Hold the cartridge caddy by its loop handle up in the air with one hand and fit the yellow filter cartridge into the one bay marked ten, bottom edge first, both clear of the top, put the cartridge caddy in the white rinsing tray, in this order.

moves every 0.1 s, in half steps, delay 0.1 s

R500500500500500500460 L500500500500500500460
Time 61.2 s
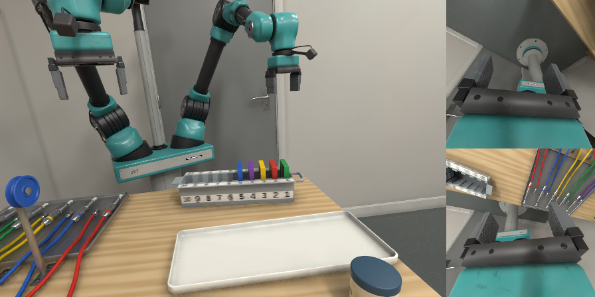C515 R435500369500600500412500452094 L550509452500600499413500451094

R505502501500502500460 L500504496497498502460
R516506504500504500460 L500510488494496506460
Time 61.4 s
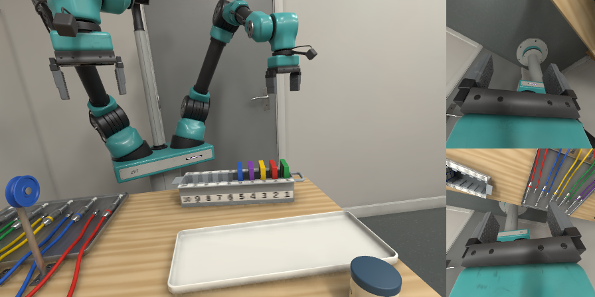C515 R436500369500600500412500452081 L550509452500600498413499451083

R530512507503504501460 L499520479487494510460
R541516510505506501460 L497528469482492516460
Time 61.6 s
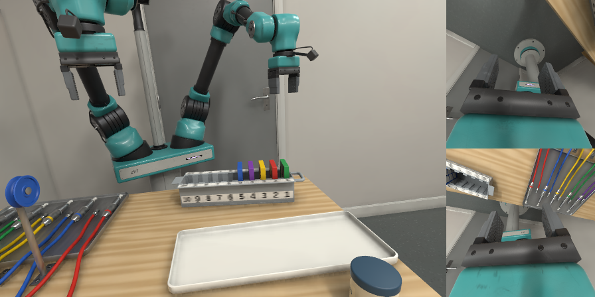C515 R439501370500600501411500454063 L550511450496600494414494449065

R552520513505510501460 L497534464476490519460
R560526515505514501464 L495536461473488521500
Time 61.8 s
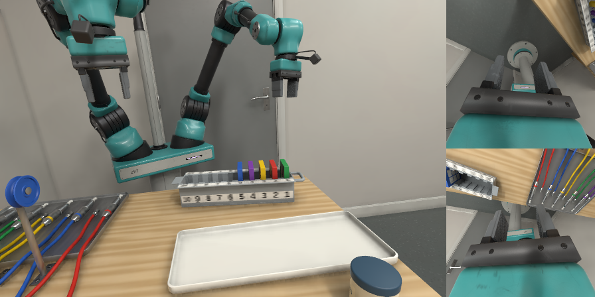C515 R444504371499600503410501457045 L550515446489598486417483447047

R569526517505514501500 L497536460474488523500
R569528517505512501500 L497536460474488523500
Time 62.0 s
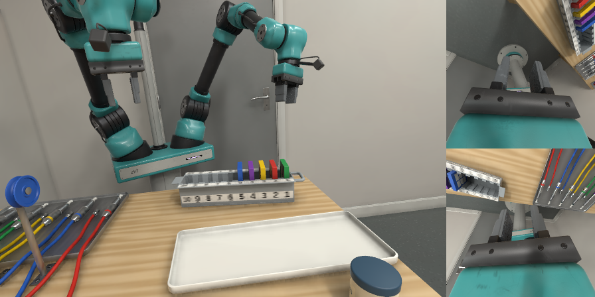C515 R452506373499600505408501462027 L549519441482595475421471445029

R569528517505512501500 L498536462474488523500
R570528518507514500500 L496536458473488521500
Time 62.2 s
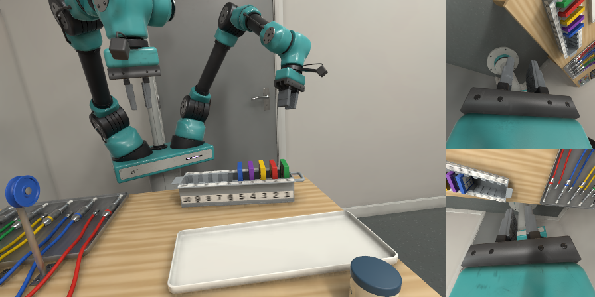C515 R457509374499600507406501465018 L549522438477592468425462445025

R569526517507514500500 L498536459473488521500
R569526517505514501500 L497534460474488523500
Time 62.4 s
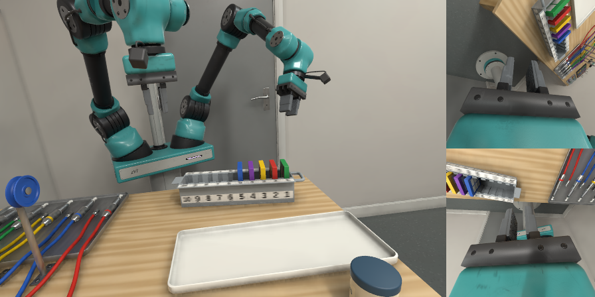C515 R465512376499600509405502470018 L549526433472586458431451446025

R570528516505514501500 L499534461474488523500
R569528517505512501500 L498534459473488521500
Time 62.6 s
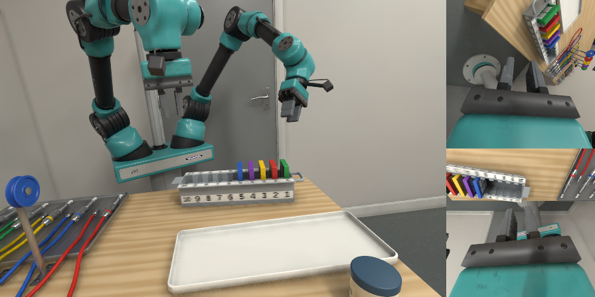C515 R474515378498599512403501477018 L549531428466577446440438449025

R570528518507512500500 L498534459473488521500
R568526515507514500500 L498532462474488523500
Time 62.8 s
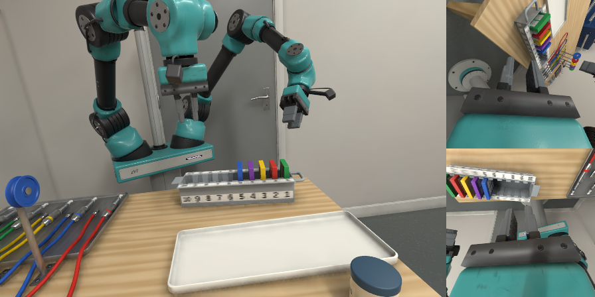C515 R482518380499599515402501481018 L548534423463569437447429453025

R568526515505514501500 L499534461474488523500
R571528517505514501500 L499534461474488523500
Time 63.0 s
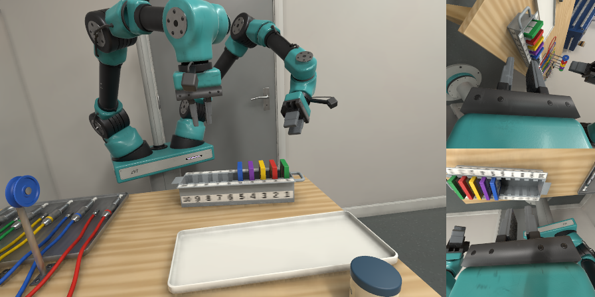C515 R490521382499599517401501486018 L548538419461559430456421458025

R569528517505514501500 L498532462474488523500
R569528517505514501500 L500534462473488521500
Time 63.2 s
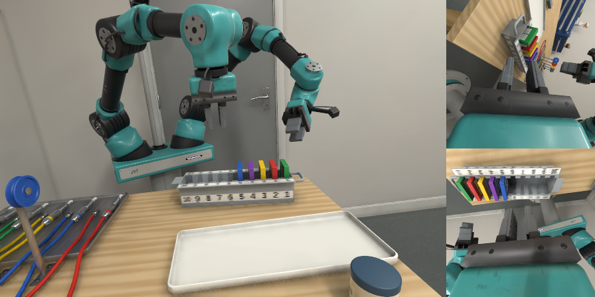C515 R497524384499598519400501492018 L548542415460549423464414464025

R570528518507512500500 L500534462471488522500
R570528516506512499500 L501532460471488522500
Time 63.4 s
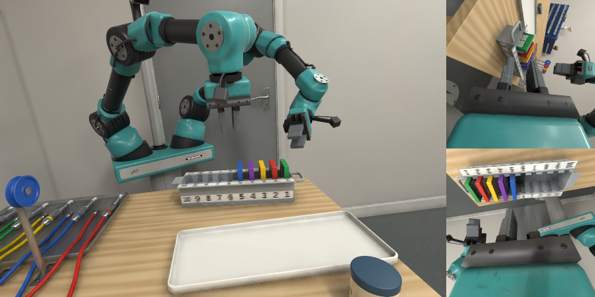C515 R503526385500598521400500496018 L548544412460541418470410469025

R568530515504514500500 L500532462474488523500
R562536516505512501500 L500532462474488523500
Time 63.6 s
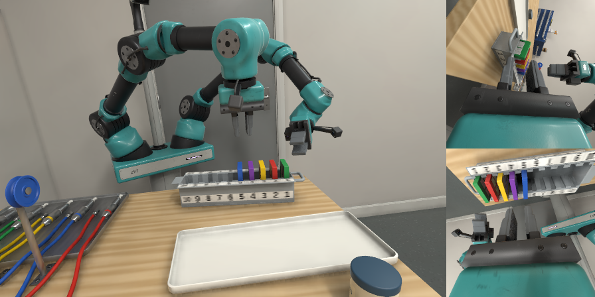C515 R512530387501597523400501502018 L548549406461526412482404479025

R547542511505508501500 L502530466473488521500
R532548506503506501500 L502530466473490521500
